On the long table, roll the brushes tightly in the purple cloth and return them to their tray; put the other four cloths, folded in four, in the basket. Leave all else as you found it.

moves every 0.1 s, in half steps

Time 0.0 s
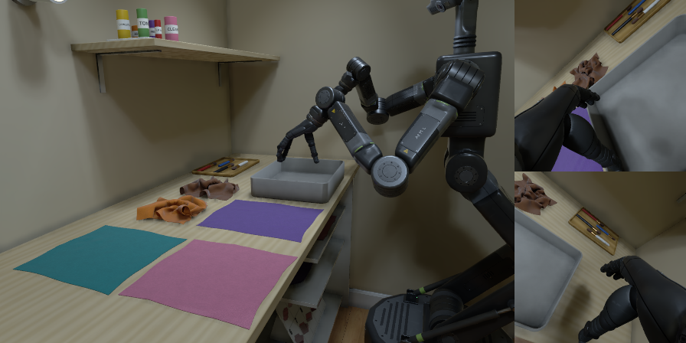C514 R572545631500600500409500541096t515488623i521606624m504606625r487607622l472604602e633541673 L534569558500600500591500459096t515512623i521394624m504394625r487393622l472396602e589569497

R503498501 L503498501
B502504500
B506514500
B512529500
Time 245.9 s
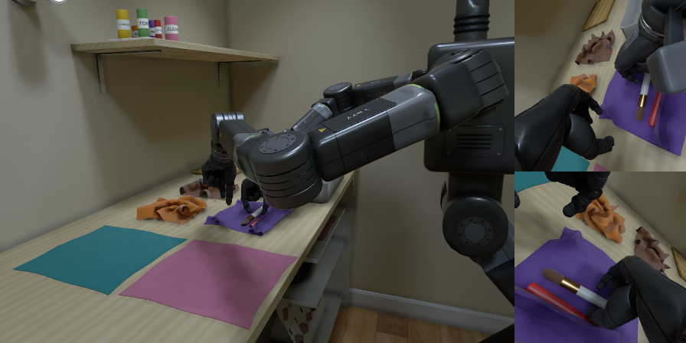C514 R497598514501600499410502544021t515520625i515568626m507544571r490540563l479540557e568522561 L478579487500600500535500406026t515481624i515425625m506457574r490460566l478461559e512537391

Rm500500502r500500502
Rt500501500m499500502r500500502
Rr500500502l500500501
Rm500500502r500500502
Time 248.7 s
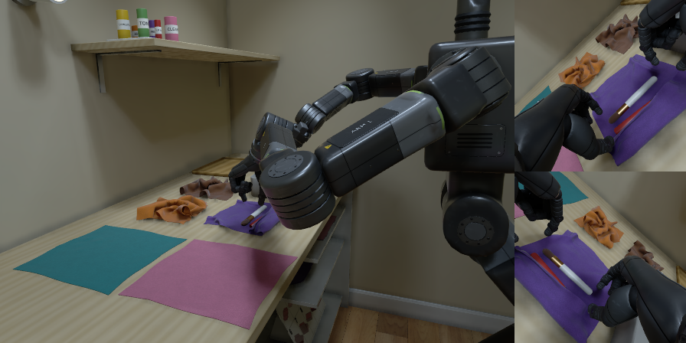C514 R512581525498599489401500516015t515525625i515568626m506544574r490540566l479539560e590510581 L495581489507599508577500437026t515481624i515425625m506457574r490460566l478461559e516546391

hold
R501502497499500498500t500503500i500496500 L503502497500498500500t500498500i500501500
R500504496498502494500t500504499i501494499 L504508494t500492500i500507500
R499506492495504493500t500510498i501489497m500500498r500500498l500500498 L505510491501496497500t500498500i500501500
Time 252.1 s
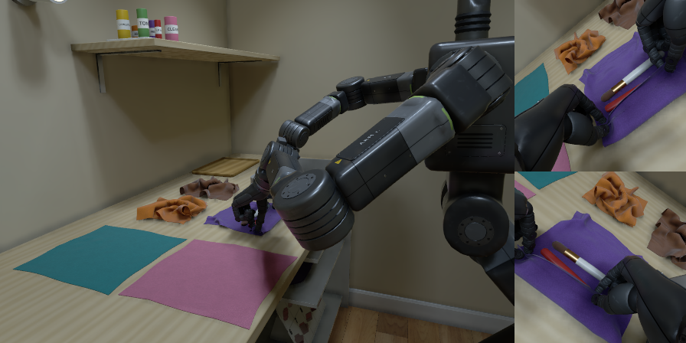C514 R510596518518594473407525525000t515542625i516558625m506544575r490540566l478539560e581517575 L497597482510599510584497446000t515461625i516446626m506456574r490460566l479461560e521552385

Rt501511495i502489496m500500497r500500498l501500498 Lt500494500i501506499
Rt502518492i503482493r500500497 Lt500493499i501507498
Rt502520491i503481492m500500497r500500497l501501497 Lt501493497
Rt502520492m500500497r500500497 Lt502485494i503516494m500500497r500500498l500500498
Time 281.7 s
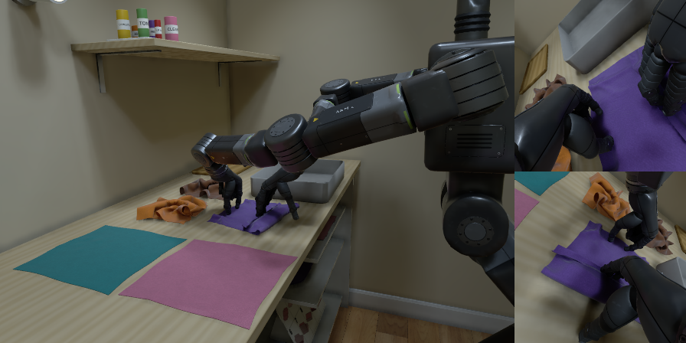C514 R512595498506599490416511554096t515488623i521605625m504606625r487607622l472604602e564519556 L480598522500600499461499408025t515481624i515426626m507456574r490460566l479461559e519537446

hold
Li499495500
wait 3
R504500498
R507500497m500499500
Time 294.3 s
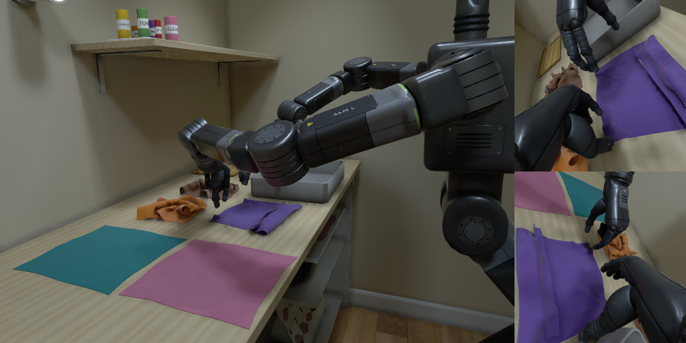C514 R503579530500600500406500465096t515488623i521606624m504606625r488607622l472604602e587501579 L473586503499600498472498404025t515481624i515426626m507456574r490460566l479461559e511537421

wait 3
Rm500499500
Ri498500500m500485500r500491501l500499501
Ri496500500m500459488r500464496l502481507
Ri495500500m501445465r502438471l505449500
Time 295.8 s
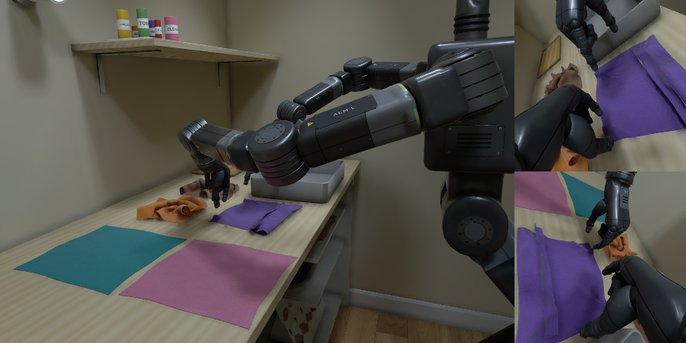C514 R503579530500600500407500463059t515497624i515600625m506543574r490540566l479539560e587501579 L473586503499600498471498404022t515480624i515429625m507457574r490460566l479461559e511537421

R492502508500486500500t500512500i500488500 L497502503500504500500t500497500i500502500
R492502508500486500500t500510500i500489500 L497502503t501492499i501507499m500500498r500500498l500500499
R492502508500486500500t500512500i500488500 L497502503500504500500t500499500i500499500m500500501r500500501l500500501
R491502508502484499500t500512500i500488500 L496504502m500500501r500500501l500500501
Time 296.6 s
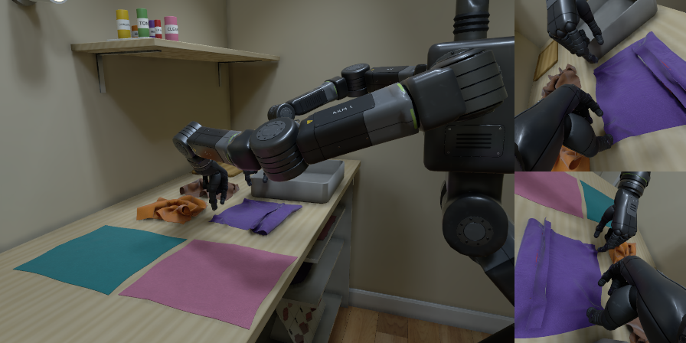C514 R499581534500600500418500443023t515521624i515573625m506543574r490540566l479539559e585507579 L471589505500600499467499406020t515478625i515429625m506457574r490460566l479461560e512536427

R489504509500480500500t501506499i501493499m500500499r500500499l500501500 L498506505501504502500
R490504511500480500500t501514497i502485497m500500498r500501498l500501498 L497508503500504500500
R488504512500480500500t500498500i500502500m500500501r500500501l500500501 L496510502500504500500
R487504510500480500500i499507501l500499501 L498510501500504500500
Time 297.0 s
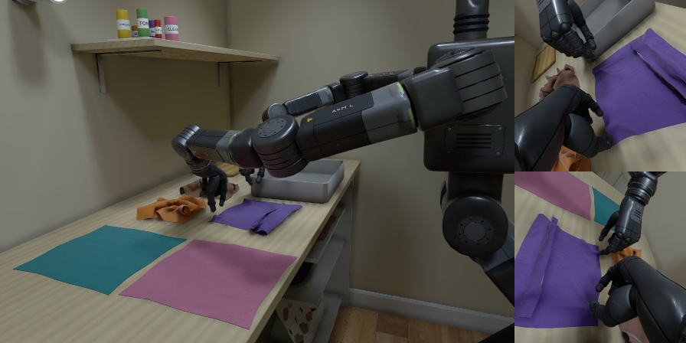C514 R496582537500600500426500432006t516531622i517561623m506544572r490541564l479540558e583513577 L470591506500600499464499407020t515478624i515429625m506457574r490460566l479461560e512535431

R489506509500478500500t499491502 L498510501500504500500
R487506510500478500500 L499510503
R487506510500480500500 L500510500
R487508510503480501500 L500510500
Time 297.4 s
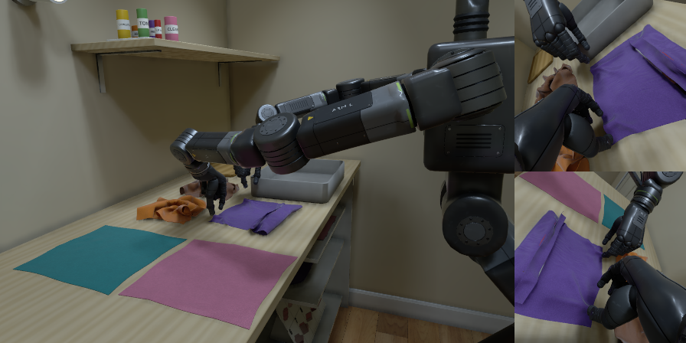C514 R493584539500600499437500422020t515522624i516571625m506544574r490540566l478539560e580518574 L469593507500600498462499407020t515478624i515429625m506457574r490460566l479461560e514535435

R489508509503480501500 L501510497
R491512508502482499500 L502508499
R491516508502484499500 L503508497
R490522507502484499500 L504508498
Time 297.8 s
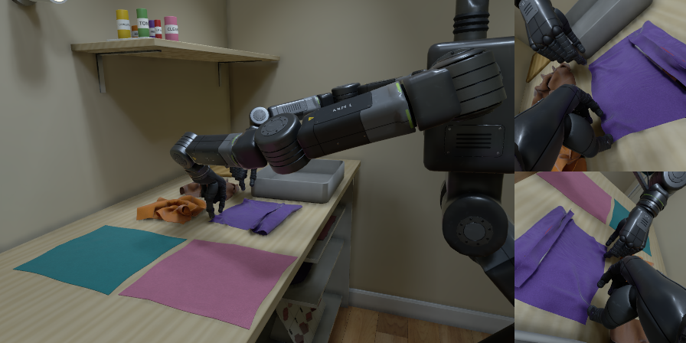C514 R491586541500600500447500415020t515522624i516571625m506544574r490540566l478539560e575521569 L469596507500600499462499407020t515478624i515429625m506457574r490460566l479461560e514535436

R492530506502486499500 L503508497
R494534502502488499500 L504508498
R498538501 L504508498
R500536500 L504506498
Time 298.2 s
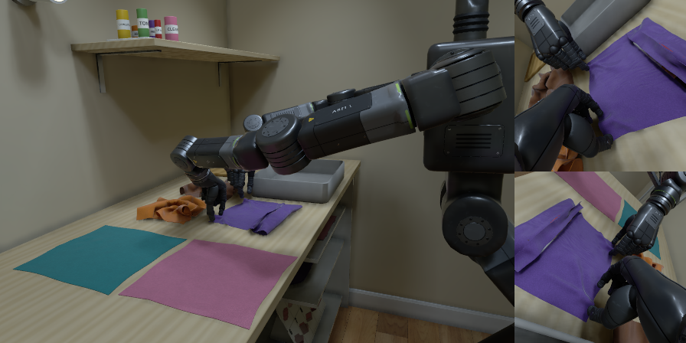C514 R489593542501600501456501410020t515522624i516571625m506544574r490540566l478539560e571526563 L469598507500600499462499407020t515478624i515429625m506457574r490460566l479461560e515536438

R502536499 L503506497
R502526499e491510484
R502514499e492502491
Ri499501501
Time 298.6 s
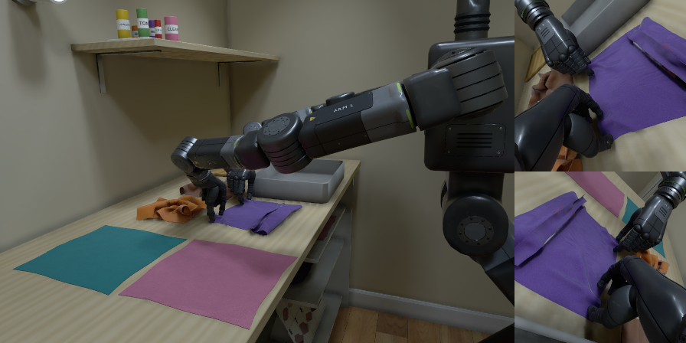C514 R489598542501600501455501410020t515522624i516571625m506544574r490540566l478539560e570528561 L469598507500600499462499407020t515478624i515429625m506457574r490460566l479461560e515536438

hold
R503506501502498499500 L501504497
hold
R503508501502500499500 Li500499501
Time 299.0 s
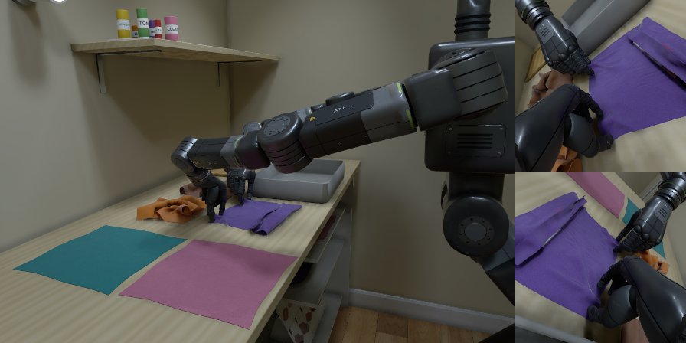C514 R489598542500600501456501410020t515522624i515570625m506544574r490540566l478539560e569528561 L469598507500600499462499407020t515478624i515429625m506457574r490460566l479461560e515536439

Rt500503500i499498500 Lt500497500i500501501
R502508499t500505500i500496500 L502504499498502501500t500495500i500504500
R501508497t500505500i500496500 L503506501i500506500
R501508497t500505500i500496500 L505506502t500496500i500506500
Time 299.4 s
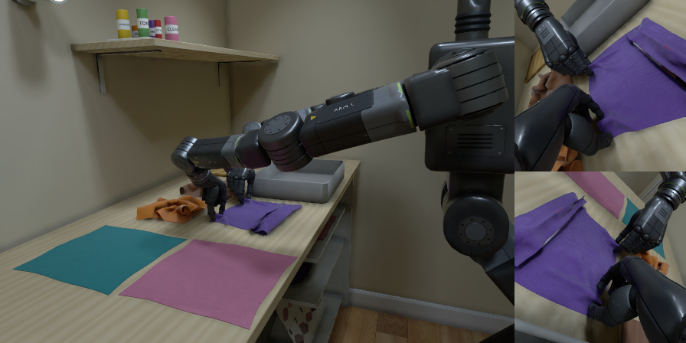C514 R488598541500600500456500410015t515526624i515568625m506544574r490540566l478539560e569528560 L469598507500600499462499408015t515474624i515432625m506457574r490460566l479461560e516535440

R501508497t500504500i500496500 L504506500t500496500i500505500
R501508497t500504500i500496500 L504506498t500496500i501506500
R501508497t500504500i500496500 L502506499t500496500i501506500
R501508497t500504500i500496500 L502506499t500496500i501506500
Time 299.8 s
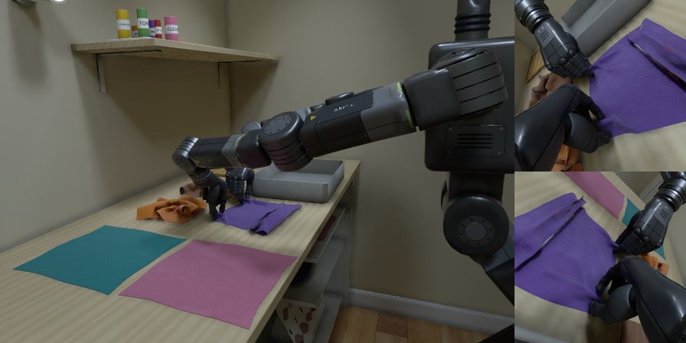C514 R488598540500600501456501410008t515530624i516564625m506544574r490540566l478539560e569528560 L470598508500600499462499408008t515469624i515437626m506457574r490460566l479461560e516535441

R501508497t500505500i500496500 L504506498t500496500i501507499
R501508497t500505500i500496500 L504506498t500496500i501507499
Rt500505500i500496500 L504506498t500496500i501507500
R504508498t500505500i500496500 Lt500496500
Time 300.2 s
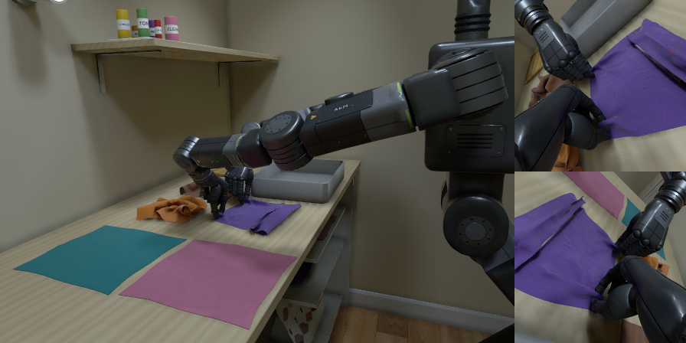C514 R488598540500600501456501410001t515535625i516560625m506544574r490540566l478539560e568528559 L470598509500600499462499408000t515464624i516443626m506457574r490460566l479461560e516535441

Rt500505500i501495500 Lt500496500i501506499
Rt500505500i501495500 Lt500496500i501508498
Rt500505500i501494500 Lt500496500
Rt500506500i501493500 Lt500495500
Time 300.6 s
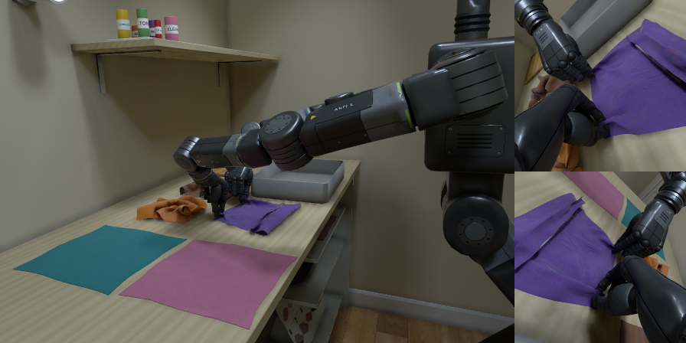C514 R487598539500600501456501410000t515541625i516557626m506544574r490540566l478539560e568528559 L470598509500600499462499408000t515462625i516446626m506457574r490460566l479461560e516535441

Rt500506500i501492499 Lt499493499i500502499
Ri501495499 Lt500492497i501509497r500500499l500500499
Rt501515495i503482494m500500499r500500498l501500499 Lt502482492i504520492m500500497r500500497l500500497
Rt502525490i505472488m500500497r500500497l501500497 Lt503472487i506530486l501500497
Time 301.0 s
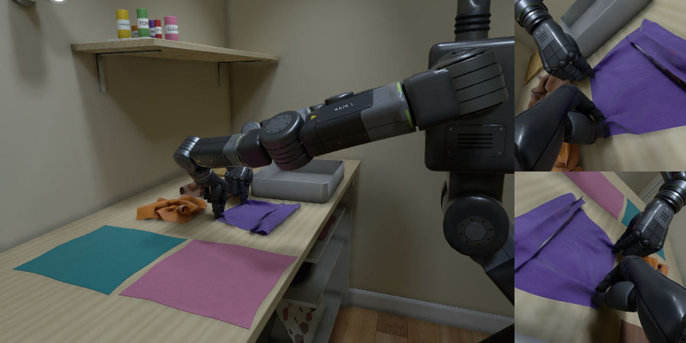C514 R487598539500600501456501410000t515542626i516556627m506544574r490540566l478539560e568528559 L470598509500600499462499408000t515460625i516445626m506457574r490460566l478461559e516535441

Rt504533484i507465482r500500497 Lt503470486i506531485m500500497r500500497
Rt503533485m500500497r500500497l501500497 Lm500500497r500500497l501499498
Rm500500497r500500497 Li506530484m500500497r500500497l501500498
R505502502503500501500m500500497r500500497l501501498 L502500495501500502500i506531484m500500497r500500497l500500498
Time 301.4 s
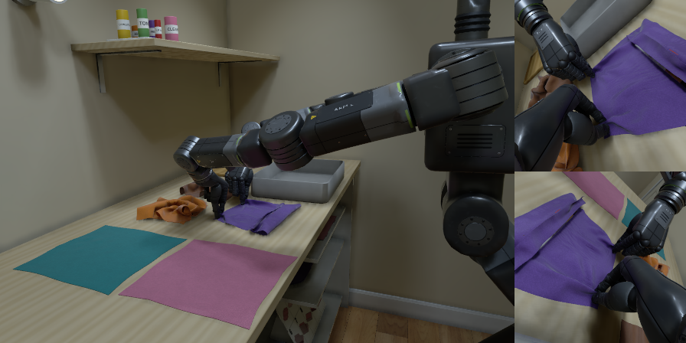C514 R487598539500600501456501410000t515543626i516555627m506544571r490540562l479539556e568528559 L470598509500600499462499408000t515461625i516447626m506457570r490460562l479460556e516535441

R507492501503500503500m500500497r500500497l500500498 L503490492502500504500m500500497r500500497l500500498
R511480500504500505500m500500497l500500498 L507476491502498506500m500500497l500500498
R514466496503500507500m500500497r500501497l500500498 L511464491504500509500m500500497r500499498l500499498
R514460496504502509500m500500497l500501498 L516462491504500509500m500500497l500499498
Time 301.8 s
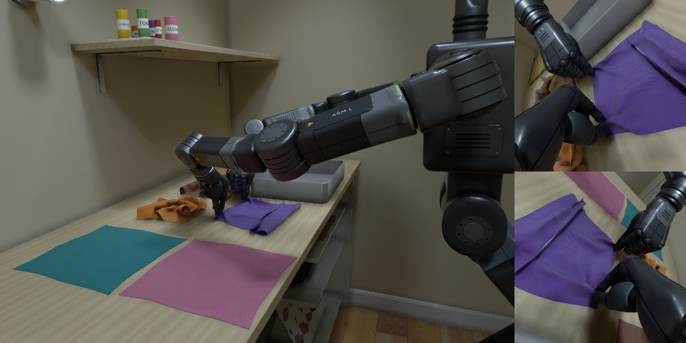C514 R489595540497600503456501410000t515543626i516555627m506544566r491540559l479539553e572526565 L471595509496600501462499408000t515461625i517447626m506456565r491460558l479460553e514538431

R514464496504502509500m500500497 L514466492503500507500m500499498r499499498e489498459
R509474496502500506500m500501498r499501499l500501499 L508476494502500506500l500499499
Rm500501498l500501499 L503486497m500499499r499499499l500499499
Rr500501499 Lr500498499
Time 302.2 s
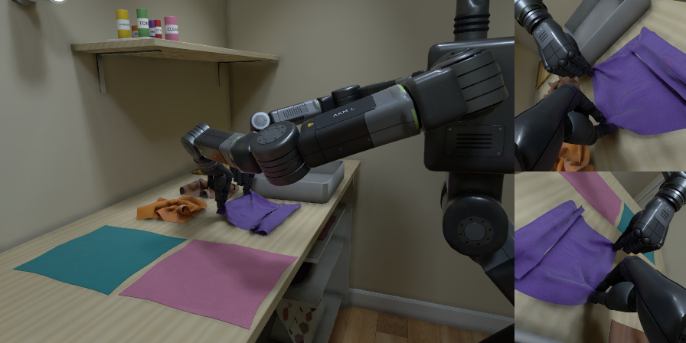C514 R490590539493600505456501410000t515543626i516555627m506545563r490541557l479540552e576523569 L473590508491600502462499408000t515461625i517447626m506456563r490459557l478459551e512538425

R500498500r500501499l500501499
Rr500502499
hold
hold
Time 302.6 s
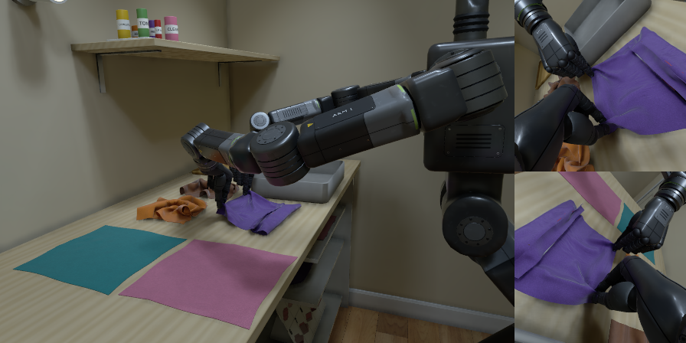C514 R490590539493600505456501410000t515543626i516555627m506545562r490543556l478542551e575523569 L473590508491600502462499408000t515461625i517447626m506455563r490457556l478458551e512538425

R509492496502500506500 L508490492502500506500
R516484491505500511500 L516482487505500511500
R521478489508500514500 L523476483506500513500
R522478486508500514500 L525476483506500515500
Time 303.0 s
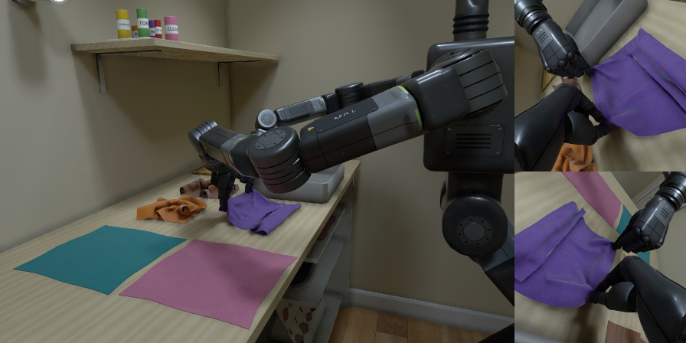C514 R492587538486599509456502410000t515543625i516555627m506545562r490543556l478542551e580521573 L475586506484599505462499408000t515461625i517447626m506455563r490457556l478458551e511540418

R521480489506500515500e526476524 L525476483506500515500
R521480489506500515500 L523476483506500515500
R523478488507500517500 L524474485509500516500
R526478484507500517500 L527476482509500516500
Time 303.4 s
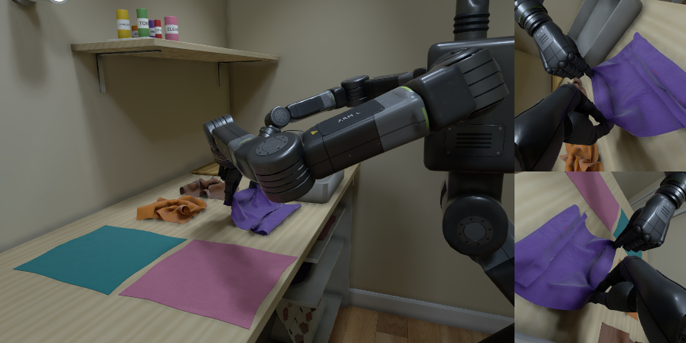C514 R496584536476596513456501410000t515543625i516556627m506545562r490543556l478542551e585515578 L479582503475596510462499408000t515461625i517447626m506455563r490457556l478458551e511541407

R526478484507500517500 L529476481507500517500
R528478484508500518500 L531476480508500518500
R530482483509500520500 L531478480509500520500
R531482482509500520500 L532482478509500520500
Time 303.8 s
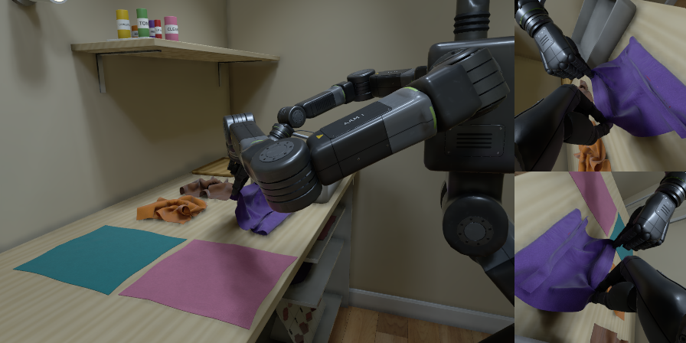C514 R501579532462591519455500410000t515543625i516556627m506545562r490543556l478542551e591511582 L485577499461591516462500407000t515461625i517447626m506455563r490457556l478458551e512541397

R533482481511500519500 L532484478509500520500
R535484480511500519500 L534484477509500520500
R536488478509500520500 L536486478510500522500
R536490478510500522500 L536488478510500522500
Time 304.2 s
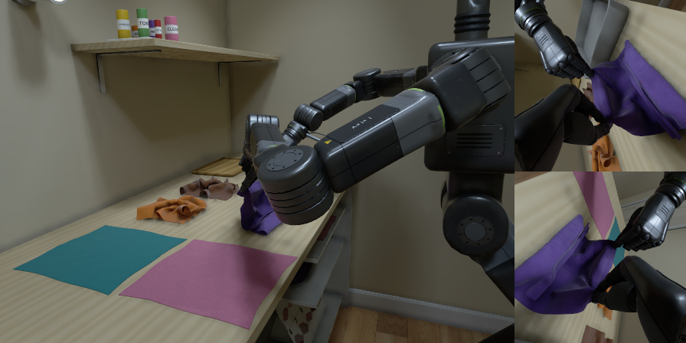C514 R507576528450583524455499410000t515543625i516556627m506545562r490543556l478542551e597510585 L492574495448582522462500408000t516461625i517447626m506455563r490457556l478458551e515543388

R537492480510500522500 L538494477511500521500
R535494480512500523500 L540496476511500521500
R533498481511500521500 L542500475510500522500
R533502481510500522500 L542502475510498522500
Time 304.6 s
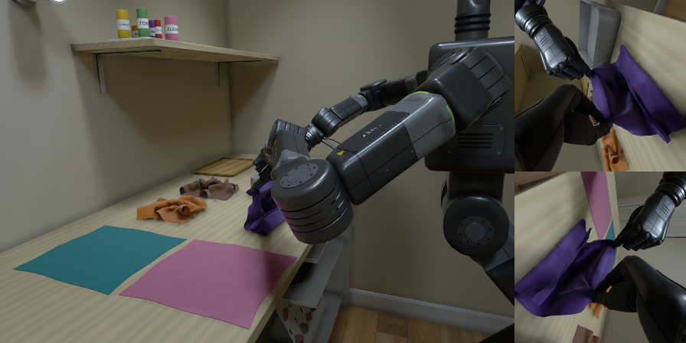C514 R514575524438573530456499410000t515543625i516556627m506545562r490543556l478542551e604520587 L499573491436572528462501408000t516461625i517447626m506455563r490457556l478458551e520547380

R533506481510500522500 L542506475510498522500
R535510480510500522500e528546499 L542510475509500520500
R536514482511500519500 L542516477509500520500
R536518482511500519500 L541520478509500520500
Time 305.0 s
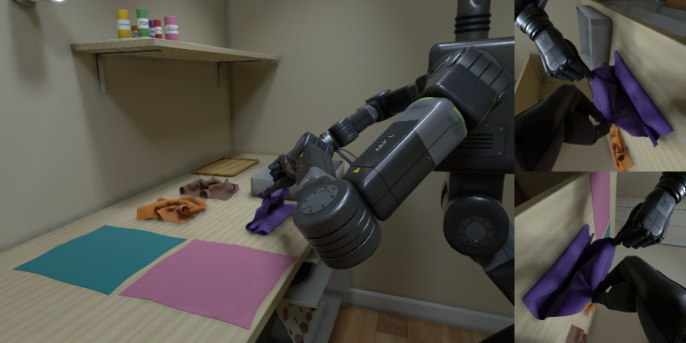C514 R520577521429562533456498410000t515543625i516556627m506545562r490543556l478542551e610529587 L506575487428561531462502408000t516461625i517447626m506455563r490457556l478458551e528553373

R534522483510500518500 L539522479508500518500e544528470
R536524482508500518500 L537526480508500518500e546528471
R534528483508500518500 L536530482507500517500
R535530485507500517500 L534534483507500517500
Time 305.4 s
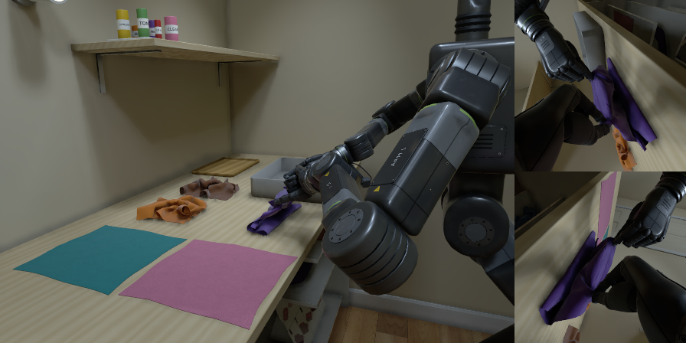C514 R527582517421549537456498410000t515543625i516556627m506545562r490543556l478542551e617539585 L515581483420549535461503408000t516461625i517447626m506455563r490457556l478458551e537559367

R533532486506500515500 L532534484506500515500
R531532486506500515500 L529534485506498513500
R529532487508500514500 L525534487506498513500
R528530488507500512500 L523534488505500511500
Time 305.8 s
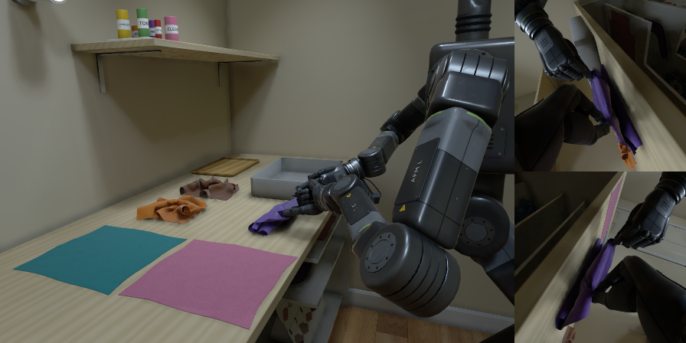C514 R533588515417541539456497410000t515543625i516556627m506545562r490543556l478542551e623548582 L520587480416541536462503408000t516461625i517447626m506455563r490457556l478458551e549566363

R517520493 L514522492
L505508496
hold
hold
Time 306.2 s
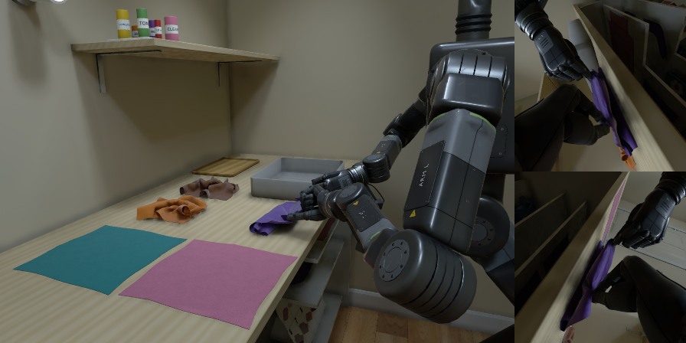C514 R535590514416538539456498410000t515543625i516556627m506545562r490543556l478542551e625550581 L522590479415538537461503408000t516461625i517447626m506455563r490457556l478458551e553567362

hold
R500498500
R502500499502500504500 L500500500502500504500
R504504498503500507500 L502502499504500509500
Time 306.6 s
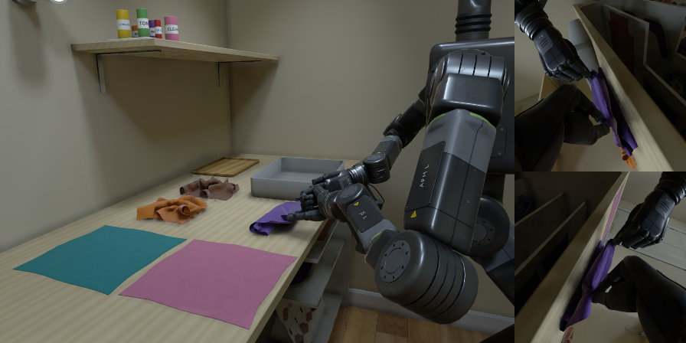C514 R535590514416536540457497410000t515543625i516556627m506545562r490543556l478542551e625551581 L522590479415536537461503408000t516461625i517447626m506455563r490457556l478458551e554567362

R506506498506500513500 L505506496506498513500
R509508496506500515500 L507508495506498515500
R511510495507500517500 L509510496507500517500
R512510497508500518500 L509510496508500518500
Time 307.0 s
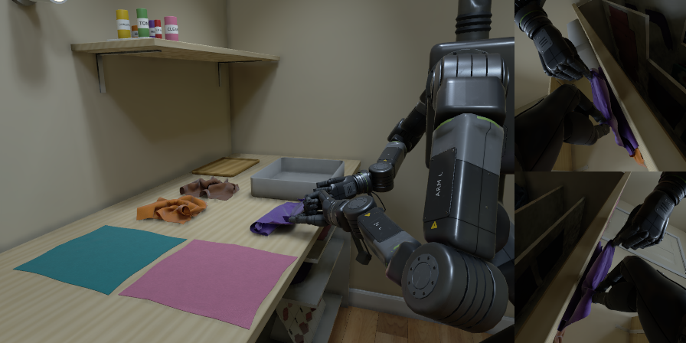C514 R537592513412525541457497410000t515543625i516556627m506545562r490543556l478542551e628554579 L523591479411525539461503408000t516461625i517447626m506455563r490457556l478458551e563571361

R512512497509500520500e510518487 L511510495511500519500
R511512495509500520500 L508508494511500519500
R509512496511502519500 L509500505513502520500
R509510496510502518500 L506498504511500521500
